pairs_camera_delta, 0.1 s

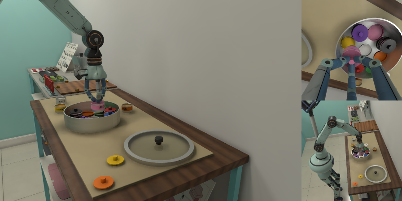R -232 -7 1025, 1 95 30, -41 -27 87, 10, tips 0 -13 146, 11 7 146, -11 6 146. Base. Camera 444, 1 -95 -30

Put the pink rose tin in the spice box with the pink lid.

position x=-46 y=-1 z=+3 rotation rx=+0.3 ry=+8.5 rz=+3.2 grip=-10 thumb thumb_x=+0 thumb_y=+13 thumb_z=-7 index index_x=-17 index_y=-10 index_z=-10 middle middle_x=+15 middle_y=-10 middle_z=-9 | base forward=+0 left=+0 turn_left=+0.0
